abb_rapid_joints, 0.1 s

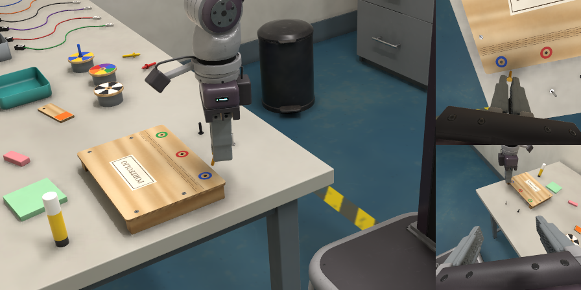R joints 25 39 41 120 -68 -60 140, 354 -131 216, 47 66 -58, 88 -40 26, 94. L joints -3 70 30 46 2 32 162, 549 162 60, 4 -2 -100, -33 -95 0, 9. Torso joints 873. Camera 867 920 543, -33 -80 -50, -90 43 -9
T_ROB_R: MoveAbsJ [25.4,38.7,40.7,119.6,-67.6,-59.8,139.6], vmax, fine, tool0;
T_ROB_R: g_MoveTo 94.0;
T_ROB_L: MoveAbsJ [-2.7,69.7,30.5,45.8,1.6,31.9,162.4], vmax, fine, tool0;
T_ROB_L: g_MoveTo 8.9;
Set_torso [872.9];

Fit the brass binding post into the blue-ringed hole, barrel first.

T_ROB_L: MoveAbsJ [-2.7,69.0,30.6,46.3,1.6,32.1,162.4], vmax, fine, tool0;
T_ROB_L: g_MoveTo 7.5;
